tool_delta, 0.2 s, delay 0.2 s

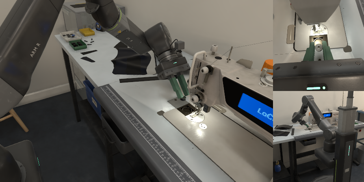R 167 385 560, 38 70 -60, -85 0 -53, 20. Camera 434, 1 56 83, 100 -2 0

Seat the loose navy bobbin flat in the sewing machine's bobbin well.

R505499526500499500498
